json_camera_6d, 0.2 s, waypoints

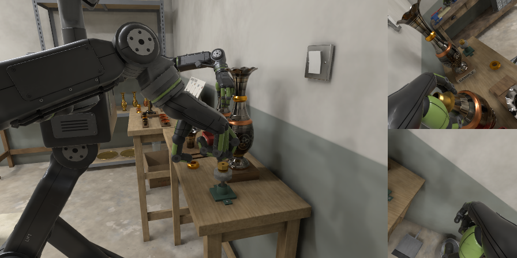R 19 63 434, 2 95 30, 100 -4 6, 26, tips 17 18 106, 16 76 108, 6 44 74, -10 40 66, -21 39 59. L 127 -114 1075, 2 96 29, -23 -28 93, 41, tips 15 -18 124, 24 -74 125, 6 -75 125, -10 -43 56, -22 -41 51. Base. Camera 429, -2 -96 -30
{"right": {"position": [0.019, 0.063, 0.434], "rotation": [-0.068, -0.297, 0.952, 0.997, -0.041, 0.058], "gripper": 0.026, "thumb": [0.017, 0.018, 0.106], "index": [0.016, 0.076, 0.108], "middle": [0.006, 0.044, 0.074], "ring": [-0.010, 0.040, 0.066], "little": [-0.021, 0.039, 0.059]}, "left": {"position": [0.127, -0.114, 1.075], "rotation": [-0.973, 0.086, -0.212, -0.228, -0.280, 0.932], "gripper": 0.041, "thumb": [0.015, -0.018, 0.124], "index": [0.024, -0.074, 0.125], "middle": [0.006, -0.075, 0.125], "ring": [-0.010, -0.043, 0.056], "little": [-0.022, -0.041, 0.051]}, "base": [0.000, 0.000, 0.000]}

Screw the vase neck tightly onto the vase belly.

{"right": {"position": [0.020, 0.063, 0.435], "rotation": [-0.068, -0.297, 0.953, 0.997, -0.041, 0.058], "gripper": 0.026, "thumb": [0.016, 0.018, 0.106], "index": [0.016, 0.076, 0.108], "middle": [0.006, 0.044, 0.074], "ring": [-0.010, 0.040, 0.066], "little": [-0.021, 0.039, 0.059]}, "left": {"position": [0.129, -0.116, 1.075], "rotation": [-0.967, 0.084, -0.240, -0.254, -0.277, 0.927], "gripper": 0.045, "thumb": [0.015, -0.015, 0.124], "index": [0.024, -0.076, 0.125], "middle": [0.006, -0.078, 0.125], "ring": [-0.010, -0.043, 0.056], "little": [-0.021, -0.041, 0.051]}, "base": [0.000, 0.000, 0.000]}
